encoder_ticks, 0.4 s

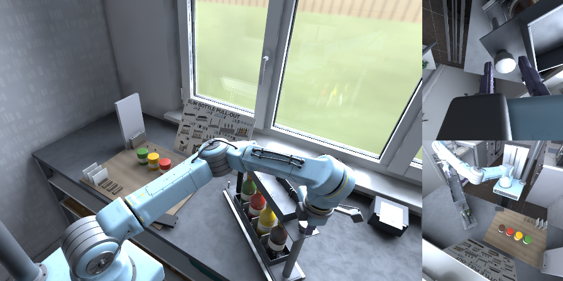R joints 16 78 -108 85 27 140 79, 396 -446 313, 4 0 -100, 83 55 3, 41. Torso joints 588. Base. Camera -80 -438 886, 69 43 -58, 54 -84 1
2225,2934,821,3018,2355,3640,2942,41,588,0,0,2048

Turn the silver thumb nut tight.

2228,2927,832,3014,2360,3624,2915,41,588,0,0,2048
